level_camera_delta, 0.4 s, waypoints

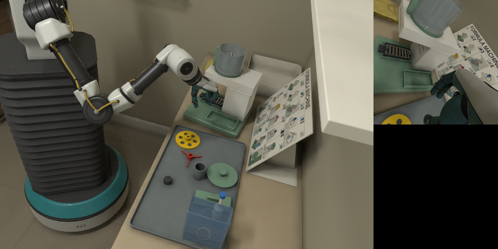R 135 692 893, 6 100 -3, 89 -4 46, 38, tips 15 20 125, 24 73 126, 6 74 125, -10 40 66, -21 39 60. Base. Camera 1633, 7 67 74, 99 -11 0

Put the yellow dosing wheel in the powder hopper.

R464617468493497501499t500500500i500500500m500500500r500500500l500499501 B500500500
